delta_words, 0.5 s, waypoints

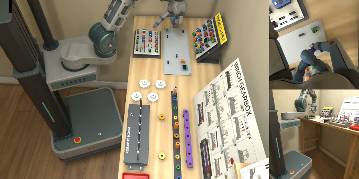R 225 849 1096, 0 100 0, 94 0 34, 84, tips 0 -126 136, 14 0 155, 0 -23 110, -14 0 156. Base. Camera 1725, -1 81 59, 100 1 0

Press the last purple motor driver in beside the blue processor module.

R left 32 up 1 near 6 ccw 21t500500500i486500492m500500500r514500492 B500500500
